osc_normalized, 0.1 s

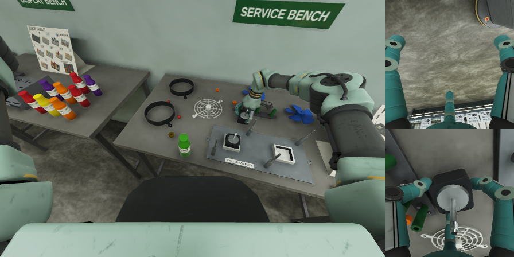R 630 -309 35, 0 0 -100, -47 88 0, 66, tips 0 -40 146, 36 22 146, -35 21 146. L 164 588 340, 0 0 -100, 0 -100 0, 142, tips 0 82 147, 71 -41 147, -71 -41 147. Base. Head 0 52. Camera 101 1 588, 62 0 -79, 0 -100 0

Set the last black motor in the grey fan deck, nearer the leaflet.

[-0.005, -0.013, 0.119, 0.000, 0.000, 0.000, 0.28, 0.000, 0.000, 0.000, 0.000, 0.000, 0.000, 0.000, 0.000, 0.000, 0.003, -0.002, 0.000, 0.000, 0.000, 0.000, -1.00, 0.000, 0.000, 0.000, 0.000, 0.000, 0.000, 0.000, 0.000, 0.000, 0.000, 0.000, 0.000, 0.000, 0.000]
